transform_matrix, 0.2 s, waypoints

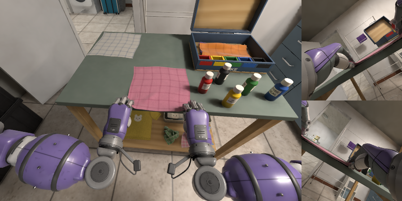R 451 -96 10, 82 4 -57, 57 3 82, 0, tips 16 48 124, 21 60 126, 4 62 126, -13 56 120. L 451 105 11, 82 -4 -58, -58 3 -82, 0, tips 15 -49 124, 21 -61 126, 4 -59 124, -13 -56 121. Base. Head 5 52. Camera 190 7 394, 61 5 -79, 9 -100 0
right matrix: -0.055 0.573 0.818 0.451 0.998 0.034 0.044 -0.096 -0.003 0.819 -0.574 0.010; gripper: 0.000; thumb: 0.016 0.048 0.124; index: 0.021 0.060 0.126; middle: 0.004 0.062 0.126; ring: -0.013 0.056 0.120
left matrix: -0.049 -0.575 0.816 0.451 -0.999 0.031 -0.038 0.105 -0.004 -0.817 -0.576 0.011; gripper: 0.000; thumb: 0.015 -0.049 0.124; index: 0.021 -0.061 0.126; middle: 0.004 -0.059 0.124; ring: -0.013 -0.056 0.121
base: 0.000 0.000 0.000
head: 0.088 0.907

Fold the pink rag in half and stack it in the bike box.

right matrix: -0.055 0.580 0.813 0.455 0.998 0.034 0.043 -0.096 -0.003 0.814 -0.581 0.016; thumb: 0.017 0.064 0.118; index: 0.021 0.050 0.123; middle: 0.004 0.056 0.123; ring: -0.013 0.055 0.120
left matrix: -0.049 -0.579 0.814 0.455 -0.999 0.031 -0.038 0.105 -0.003 -0.815 -0.580 0.017; thumb: 0.017 -0.064 0.118; index: 0.020 -0.048 0.122; middle: 0.004 -0.056 0.123; ring: -0.013 -0.056 0.120
head: 0.089 0.907
